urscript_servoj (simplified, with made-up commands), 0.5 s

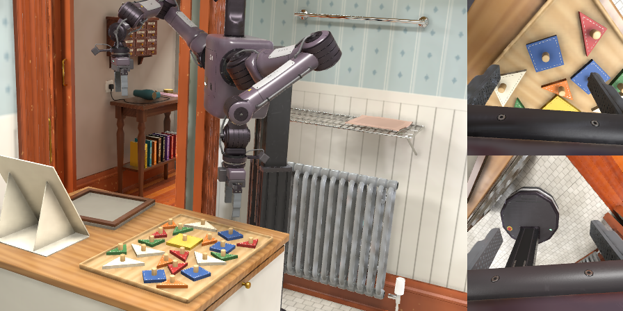R joints -41 142 60 113 -77 38 154, 423 -160 338, -4 3 -100, 10 -99 -4, 110. L joints 57 127 -94 133 -54 -5 89, 163 461 102, 0 -1 -100, 8 100 -1, 110. Torso joints 785. Base. Camera 631 2052 682, -27 -93 -25, -96 27 5
right: servoj([-0.7151, 2.4740, 1.0467, 1.9807, -1.3408, 0.6559, 2.6833])
right: rq_move(0)
left: servoj([0.9922, 2.2219, -1.6400, 2.3184, -0.9372, -0.0870, 1.5456])
left: rq_move(0)
set_torso([0.785])
set_base([0.000, 0.000, 0.0000])

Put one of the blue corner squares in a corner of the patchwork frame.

left: servoj([0.9650, 2.1153, -1.7502, 2.2472, -0.8254, -0.1643, 1.5310])
left: rq_move(93)
set_base([0.000, 0.000, -0.0002])
